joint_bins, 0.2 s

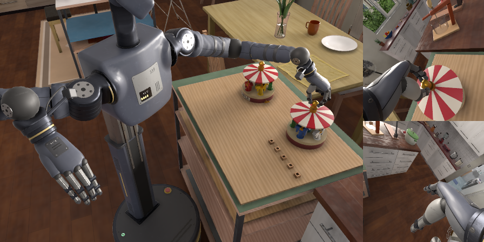R joints 68 124 -36 132 112 -71 20, 304 -409 1329, 0 0 -100, 100 0 0, 96, tips 15 -12 123, 21 106 124, 4 106 125, -13 107 122, -28 104 102. L joints 20 63 -8 88 52 -67 18, 552 539 1077, 1 1 -100, -97 -26 -1, 20, tips 14 -28 124, 24 -62 126, 6 -63 125, -10 -43 56, -22 -42 51. Torso joints 848. Base. Camera 796 -569 1903, -51 54 -67, 76 65 -5

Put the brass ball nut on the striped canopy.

128 128 128 128 128 128 128 255 128 128 128 128 128 128 128 128 128 128 128 128 128 128 128 131 130 128 115 161 135 72 14 128 130 129 128 128 128 128 128 128 128 128 128 128 128 128 128 128 128 128
